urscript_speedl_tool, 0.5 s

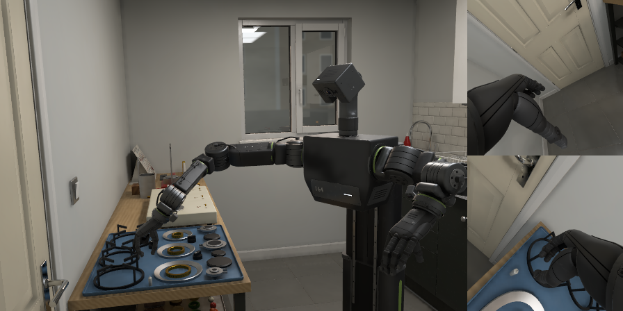R -306 493 1273, 0 100 1, -97 0 -24, 22, tips 12 22 104, 19 56 105, 6 56 105, -8 34 56, -18 33 50. L 347 351 802, -1 100 0, 91 1 41, 81, tips 13 10 103, 18 -89 104, 3 -90 105, -11 -90 102, -24 -88 86. Base. Camera 609, 0 14 99, 100 3 0

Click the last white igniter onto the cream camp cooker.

speedl(in_tool([-0.004, 0.001, 0.001, 0.00, 0.00, 0.00]), a=5) # right
rq_move(186) # right
set_thumb([0.000, 0.000, 0.000]) # right
set_index([0.000, 0.000, 0.000]) # right
set_middle([0.000, 0.000, 0.000]) # right
set_ring([0.000, 0.000, 0.000]) # right
set_little([0.000, 0.000, 0.000]) # right
speedl(in_tool([0.005, -0.001, -0.002, 0.00, 0.00, 0.00]), a=5) # left
rq_move(0) # left
set_thumb([0.000, 0.000, 0.000]) # left
set_index([0.000, 0.000, 0.000]) # left
set_middle([0.000, 0.000, 0.000]) # left
set_ring([0.000, 0.000, 0.000]) # left
set_little([0.000, 0.000, 0.000]) # left
set_base([0.007, 0.033, 0.030])
